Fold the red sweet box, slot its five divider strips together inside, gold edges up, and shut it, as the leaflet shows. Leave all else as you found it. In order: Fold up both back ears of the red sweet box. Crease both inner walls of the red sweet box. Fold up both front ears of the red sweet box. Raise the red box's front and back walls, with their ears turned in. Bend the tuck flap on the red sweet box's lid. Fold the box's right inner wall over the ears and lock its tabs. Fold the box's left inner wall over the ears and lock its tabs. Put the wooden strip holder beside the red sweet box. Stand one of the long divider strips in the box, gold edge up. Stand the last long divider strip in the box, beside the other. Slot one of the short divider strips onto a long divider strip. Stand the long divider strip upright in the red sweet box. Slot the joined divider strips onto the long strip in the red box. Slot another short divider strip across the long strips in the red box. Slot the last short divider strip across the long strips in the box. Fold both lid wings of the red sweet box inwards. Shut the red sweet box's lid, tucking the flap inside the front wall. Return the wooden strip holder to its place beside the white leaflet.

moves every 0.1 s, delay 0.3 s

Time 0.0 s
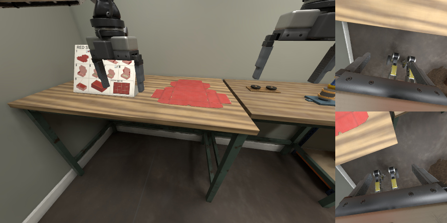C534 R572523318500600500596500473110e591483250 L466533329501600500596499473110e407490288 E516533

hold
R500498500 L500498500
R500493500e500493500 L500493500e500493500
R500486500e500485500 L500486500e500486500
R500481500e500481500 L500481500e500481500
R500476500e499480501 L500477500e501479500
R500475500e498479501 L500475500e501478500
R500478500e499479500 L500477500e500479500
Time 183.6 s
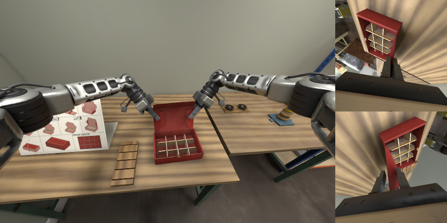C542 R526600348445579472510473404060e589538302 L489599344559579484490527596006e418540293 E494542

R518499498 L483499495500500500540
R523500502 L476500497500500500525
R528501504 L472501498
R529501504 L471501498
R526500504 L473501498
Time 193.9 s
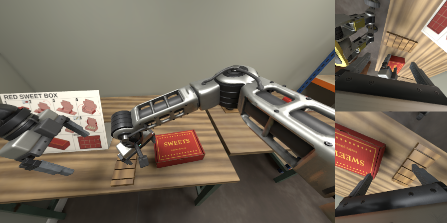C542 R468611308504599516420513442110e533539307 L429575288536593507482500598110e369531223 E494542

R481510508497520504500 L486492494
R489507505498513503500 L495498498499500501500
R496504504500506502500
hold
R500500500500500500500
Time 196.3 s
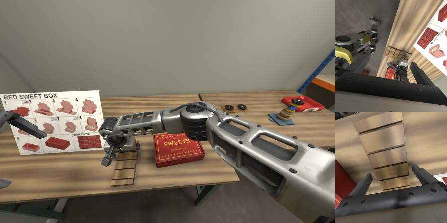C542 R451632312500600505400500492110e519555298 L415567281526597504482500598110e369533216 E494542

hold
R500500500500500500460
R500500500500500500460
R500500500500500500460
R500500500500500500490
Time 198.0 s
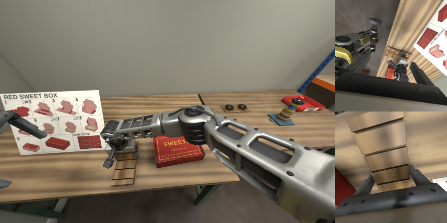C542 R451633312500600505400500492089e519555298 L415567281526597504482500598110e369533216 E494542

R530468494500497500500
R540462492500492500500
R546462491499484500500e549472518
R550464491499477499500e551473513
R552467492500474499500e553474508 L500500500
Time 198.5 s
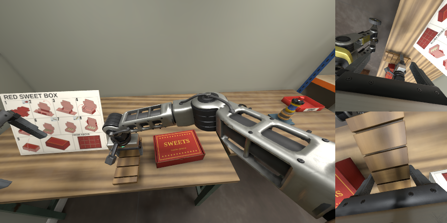C542 R461620310499600506401500489089e535545307 L415567281526597504482500598110e369533216 E494542

R553470491499474500500e555476503
R554472491499474500500
R555474491499474499500
R556476492500474499500
R556477492500474499500
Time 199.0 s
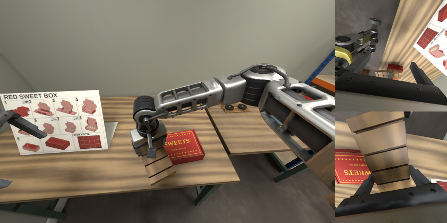C542 R489601306496600505415499448089e565531310 L415566281526597504482500598110e369533217 E494542

R557477491499475499500
R557478491499475500500
R557478491500475500500e557492457
R557477491500475499500e551494452
R556477491499475499500e547501447
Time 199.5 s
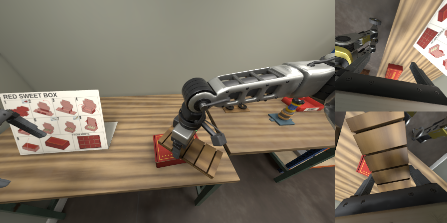C542 R520588301495600503449500414089e598525296 L415566281526597504482500598110e369533217 E494542

R556477491499475499500e541506443
R556475491500476499500e535507440
R554474491500479500500
R543478493499487500500
R530484495499495499500
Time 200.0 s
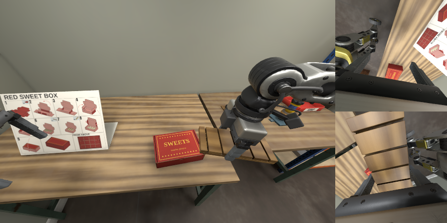C542 R547577296494600501489500401089e619525272 L415567281526597504482500598110e369533216 E494542

R516491498
R506496500
hold
hold
hold
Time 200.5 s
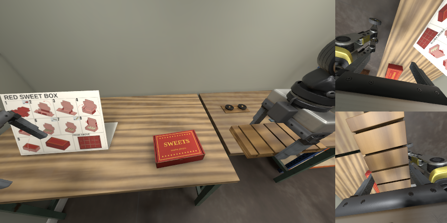C542 R567568292495600499510500400089e627530252 L415567281526597504482500598110e369533216 E494542

B497500506
B493500517
B488500530
R499499499 B484499542
L499500499 B479499551
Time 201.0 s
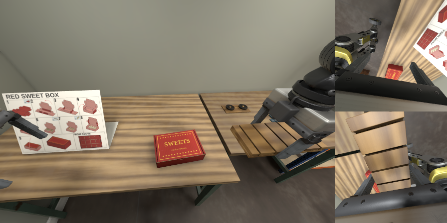C542 R567567293495600499510500400089e627529251 L415567281526597504482500598110e369533216 E493542

B476499560
B473498567
R499499500 L500500499 B471498572
B470498574
B470498575
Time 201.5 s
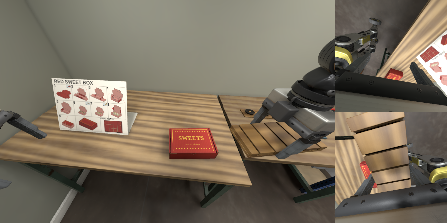C542 R567567293495600499510499400089e627529252 L415567281526597504482500598110e369533216 E494542

B471498575
B472498572
L500500500 B474498566
B476499559
B480499551
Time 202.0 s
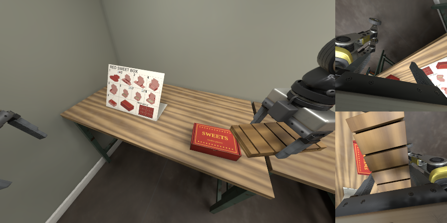C542 R567567293495600499510499400089e627529252 L415567281526597505482500598110e369533216 E494542

B484499540
R501500500 B488499529
L501500501 B493500517
L501500501 B499500507
B506500505
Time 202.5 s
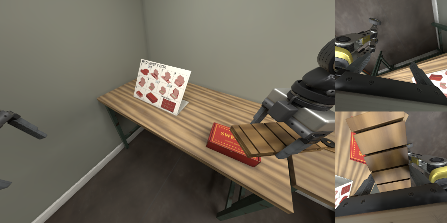C542 R567567293495600499510500400089e627529252 L415567281526597505482500598110e369533216 E494542

B514500512
B522501521
B530501529
B538501536
B545502542
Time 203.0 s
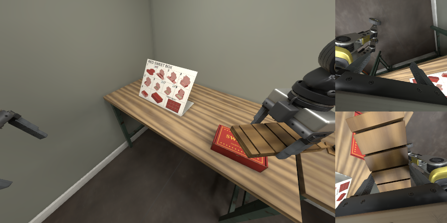C542 R567568293495600499510500400089e627530252 L415567281526597505482500598110e369533217 E493542

L499500501 B551502548
R499499501 B557503553
B561503557
B564504560
B567504563
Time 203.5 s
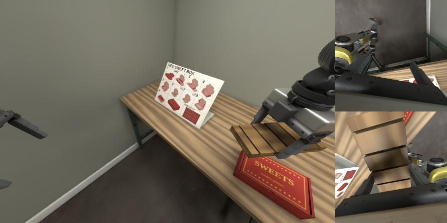C542 R567567293495600499510500400089e627529252 L414567281526597505482500598110e369533216 E494542

B569504565
L499501500 B569504565
B568504564
B566504562
L500500499 B563504560
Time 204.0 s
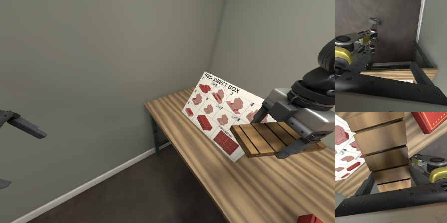C542 R567568293495600499510499400089e626529252 L414567281526597505482500598110e369533216 E494542

B560503557
B556503552
B550502547
B543502541
B536501534
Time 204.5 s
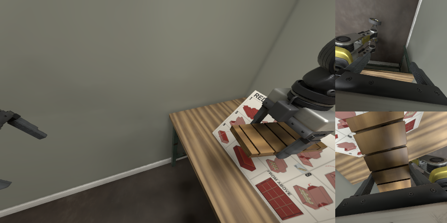C542 R567568293495600499510499400089e627529252 L415567281526597504482500598110e369533216 E494542

B529501527
L500500500 B521500520
B512500512
R501499498 L501499499 B505500504
L501499499
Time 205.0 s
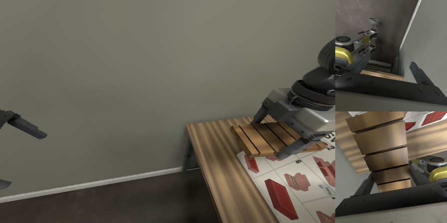C542 R567567293495600499510499400089e627529252 L415567281526597504482500598110e369533216 E494542

hold
hold
hold
E497499
E481496
E453490
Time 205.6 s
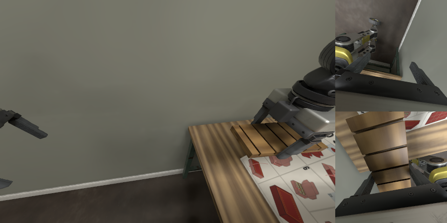C542 R567567293495600499510500400089e627530252 L415567281526597504482500598110e369533216 E494542

E420483
E389476
E368472
E358470
E362471
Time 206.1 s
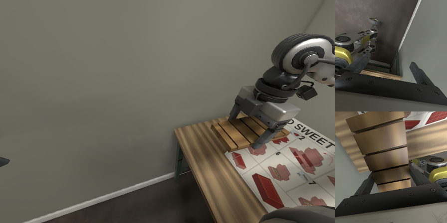C539 R546569309495600498538500407089e614531287 L403568254523597512455500589110e378534179 E477538

E379474
E408480
E444488
hold
hold
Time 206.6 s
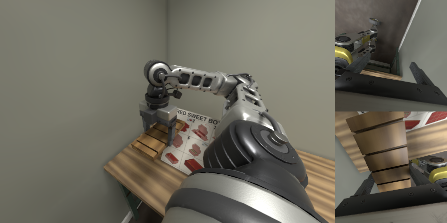C530 R482572319498600495589500454089e549534346 L408572185510597524408500539110e437538111 E437530

hold
hold
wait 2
R503493512
R507486526
R511480541
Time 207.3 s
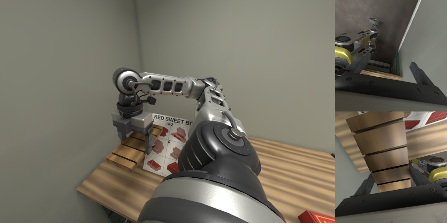C529 R473573316498600495593500462089e537535350 L412572176508597525405500530110e448538106 E431529

R513477549
R511481542
R508488531
R506491525
R505491524
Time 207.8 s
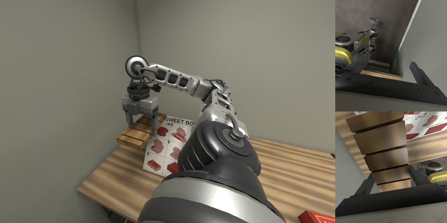C529 R478564335498600494592500462089e545537347 L412572176508597525405500530110e448538106 E431529

R505491524
R505492524e503494499 Le500501500
R506492525e505490498 Le500502500
R506493525
R506493525
